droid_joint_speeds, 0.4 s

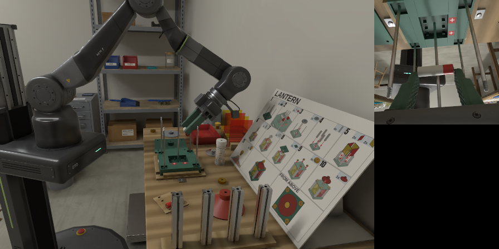R joints -18 54 67 -4 102 -6, 515 60 143, -64 -28 -72, 41 -91 -1, 49. Torso joints 479. Base. Camera 688 -660 406, -22 92 -32, 97 24 3

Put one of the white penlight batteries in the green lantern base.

[-0.01, 0.28, -0.04, -0.01, -0.05, 0.02, 0.61, 0.000, 0.000, 0.000, 0.000]
